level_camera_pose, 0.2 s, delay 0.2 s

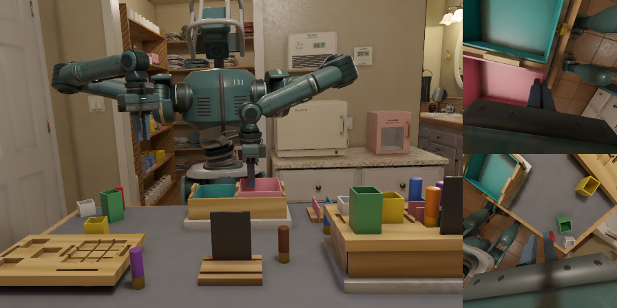R -259 119 966, 1 100 -1, -68 0 -74, 15. L 48 276 989, -1 100 0, 6 0 100, 2. Base. Camera 365, -1 18 98, 100 4 0
R435530491501600499432500426015 L512569497499600500506500600002 B500500500

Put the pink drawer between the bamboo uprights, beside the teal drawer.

L512573497500600500506500600000
